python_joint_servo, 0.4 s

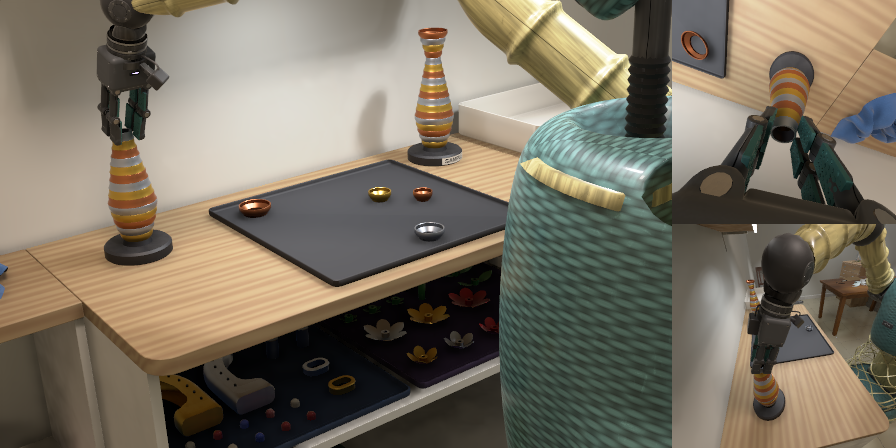R joints 133 -14 35 56 -31 -63 43, 920 206 235, 34 0 -94, 1 100 0, 30. Torso joints 497. Camera -550 919 669, 73 -57 -37, -63 -77 -5
arm.servo_j([2.322, -0.243, 0.614, 0.974, -0.538, -1.100, 0.749])
arm.gripper.move(0.030)
torso.move(0.497)

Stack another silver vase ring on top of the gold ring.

arm.servo_j([2.322, -0.240, 0.618, 0.979, -0.539, -1.095, 0.736])
arm.gripper.move(0.042)
